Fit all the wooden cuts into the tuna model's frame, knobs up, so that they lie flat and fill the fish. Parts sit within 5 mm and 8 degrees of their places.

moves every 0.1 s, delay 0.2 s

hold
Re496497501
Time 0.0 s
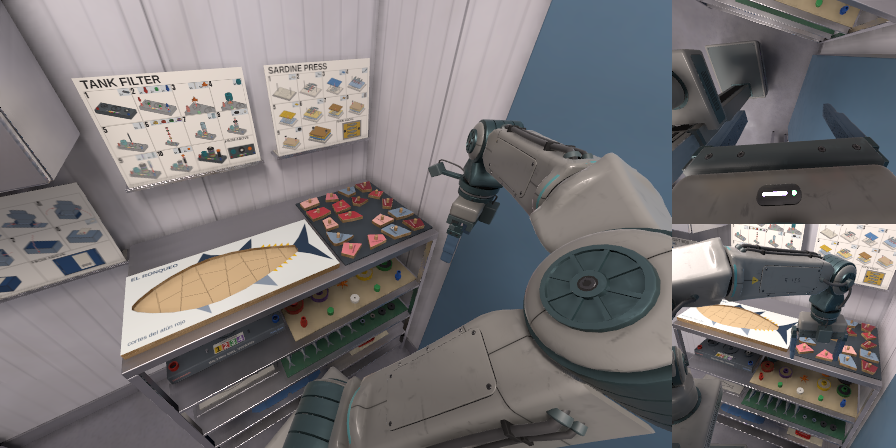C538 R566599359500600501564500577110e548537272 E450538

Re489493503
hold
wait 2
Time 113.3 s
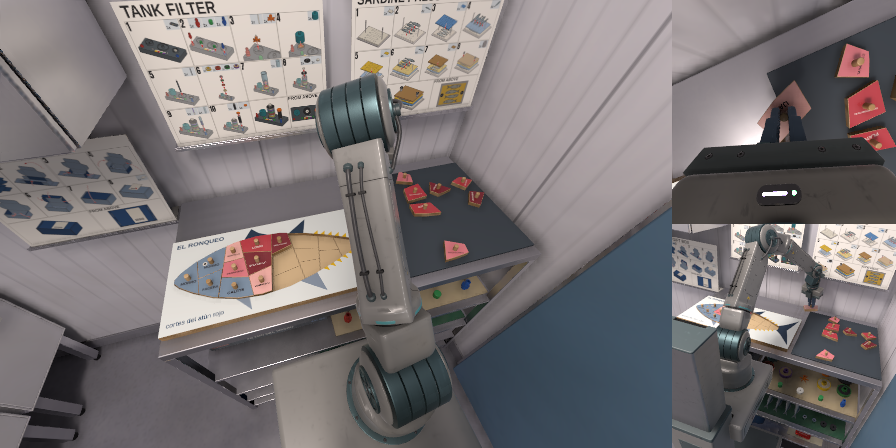C548 R525638424498596526600500508011e508541332 E483549

R475500468500469501500
R476499467500469500500e508485480
R476499467500469500500
R475500467499469500500
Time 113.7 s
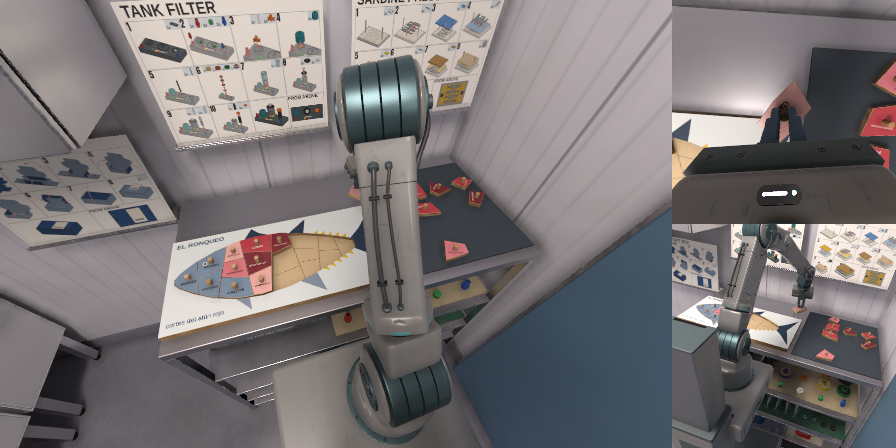C548 R515638410487596523585500552011e513534323 E483549

R476500467499470500500
R476500467499470500500
R476500466500469500500
R477500466500469501500
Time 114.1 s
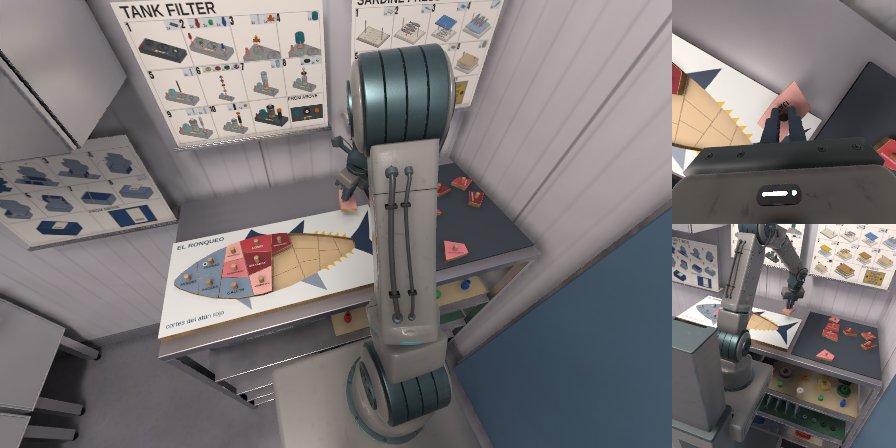C548 R504638396479597514554500584011e516529316 E483549

R477499467499469501500
R477500467499469500500
R477500466500469500500
R477500466500470500500
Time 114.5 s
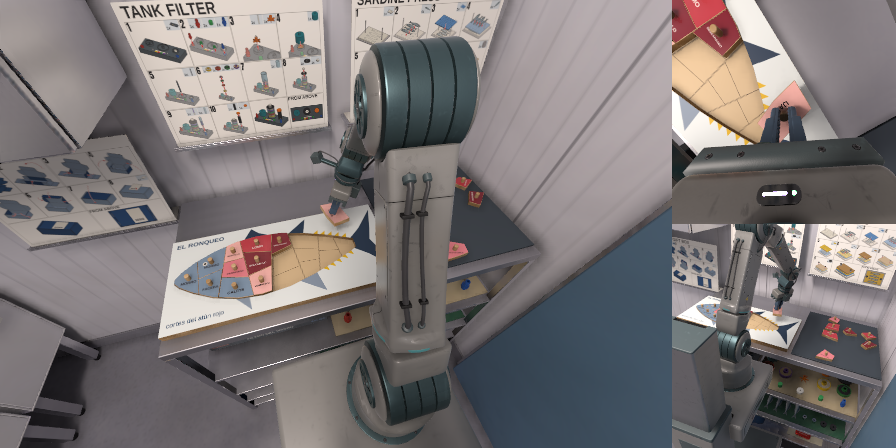C548 R495638381474597503511500599011e518527311 E483549

R478499466499470500500
R478500467499469500500
R478500467500469500500
R478500466500470500500
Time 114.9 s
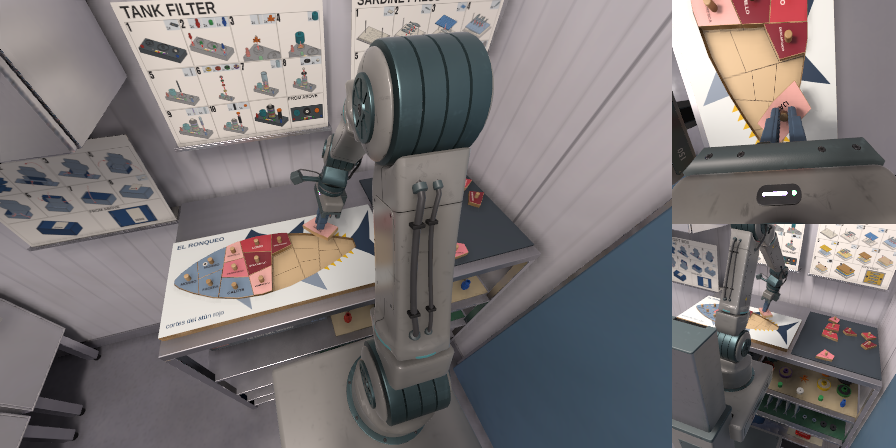C548 R485638367476597491466500594011e517525307 E483549

R478500466500470500500
R479500467499469500500
R480500468499470500500
R481502471500473501500
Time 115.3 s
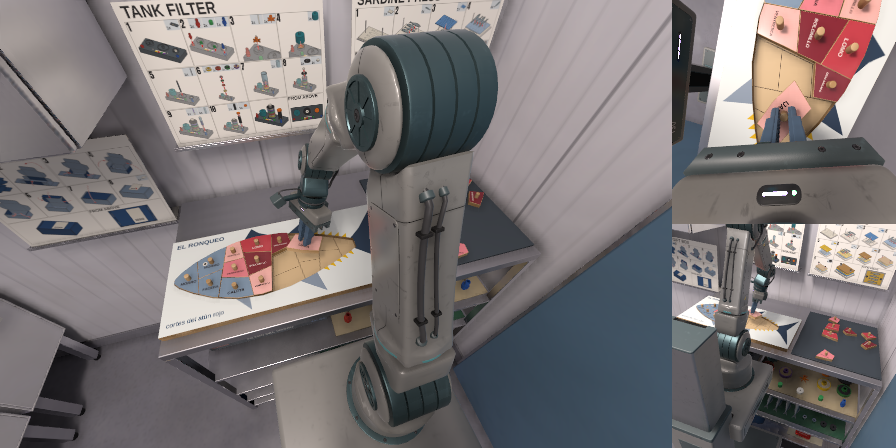C548 R476639352482597481428500569011e515524303 E483549

R483505474500476501500
R487509480500481500500
R491512485500486500500
R494513490499491500500
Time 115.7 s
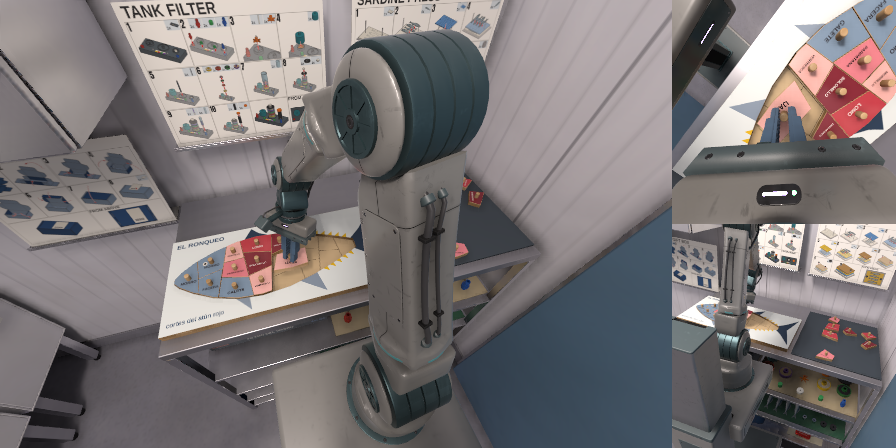C548 R469641341490597477408500540011e513524303 E483549

R496512494500494500500
R498507498500497500500
R499502499
hold
